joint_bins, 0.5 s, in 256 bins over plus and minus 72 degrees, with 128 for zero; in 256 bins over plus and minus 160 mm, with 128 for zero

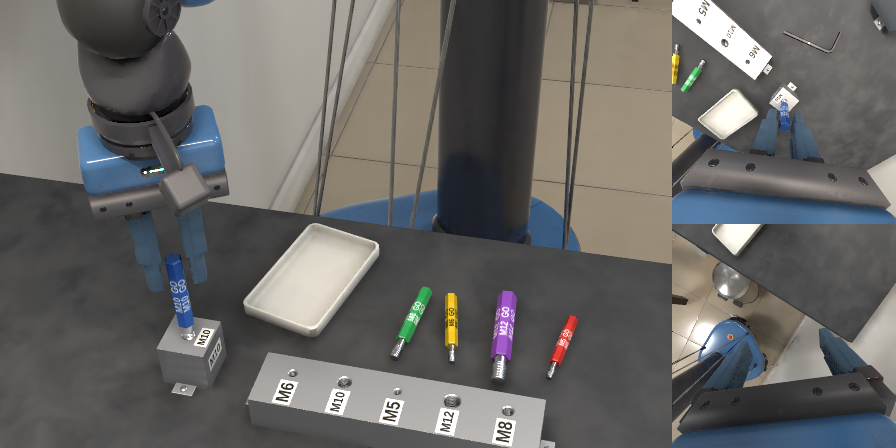R joints -33 25 95 7 -106 140, 518 93 1046, 14 22 -96, 96 -27 8, 94. L joints 15 50 36 0 -86 -132, 676 377 966, 0 0 -100, 89 -46 0, 22. Torso joints 785. Camera 938 900 1470, -48 -60 -64, -75 66 -5

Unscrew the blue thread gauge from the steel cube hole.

128 128 128 128 128 128 255 128 128 127 128 129 137 0 128
